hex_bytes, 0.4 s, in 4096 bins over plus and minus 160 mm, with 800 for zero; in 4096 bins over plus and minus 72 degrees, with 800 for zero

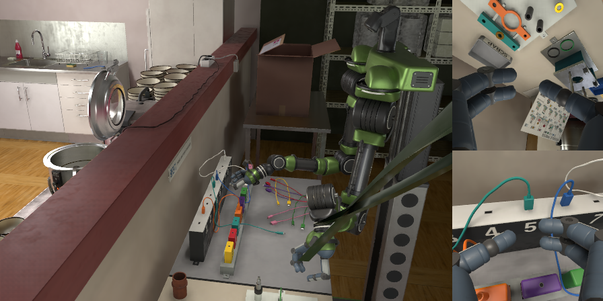R 28 902 1748, -84 44 33, 30 -13 94, 26, tips 0 -22 129, 12 21 131, -12 21 131. L 230 804 969, -39 91 -14, 52 9 -85, 25, tips 0 22 129, 12 -20 131, -12 -20 131. Base. Camera 1097, 0 39 92, 100 -1 0

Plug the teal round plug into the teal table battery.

6447384518866557F7CB7800800800800800800800800800800800800800800800CDF800800800800800800800800800800800800
